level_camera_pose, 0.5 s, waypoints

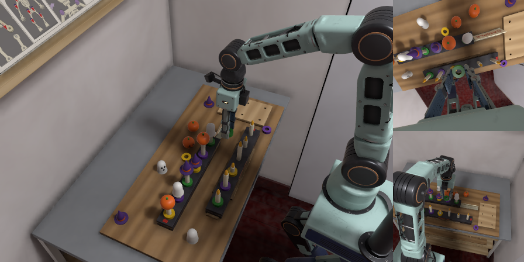R 90 821 778, -1 100 0, 42 1 91, 34. Base. Camera 1035, -1 73 68, 100 1 0
R522705444499600500542501591034 B500500500

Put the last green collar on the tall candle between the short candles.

R534714447500600500543500590025
